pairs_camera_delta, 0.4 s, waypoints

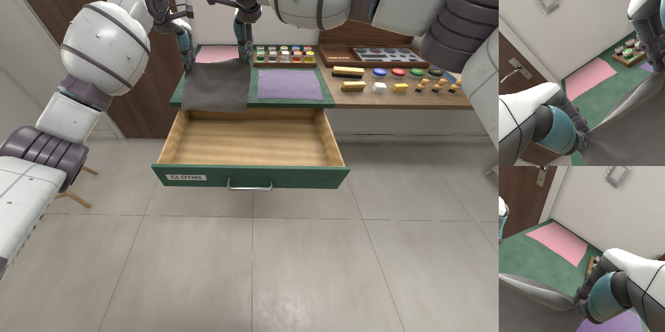R -21 -412 678, -1 56 83, 2 -83 56, 0, tips 20 49 154, 30 62 155, 3 60 153. L -224 -382 684, 1 57 82, -2 82 -57, 0, tips 21 -51 154, 31 -66 155, 3 -61 155. Base. Camera 1222, 0 -62 -79

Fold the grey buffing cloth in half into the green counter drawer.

R: position x=+1 y=-19 z=+47 rotation rx=+5.1 ry=+0.3 rz=-0.4 thumb thumb_x=+6 thumb_y=+40 thumb_z=-19 index index_x=-2 index_y=-25 index_z=-12 middle middle_x=+3 middle_y=-10 middle_z=-6 | L: position x=+1 y=-19 z=+39 rotation rx=+5.1 ry=+0.4 rz=-0.3 thumb thumb_x=+5 thumb_y=-41 thumb_z=-20 index index_x=-3 index_y=+27 index_z=-13 middle middle_x=+4 middle_y=+13 middle_z=-7 | base forward=+0 left=+0 turn_left=+0.0
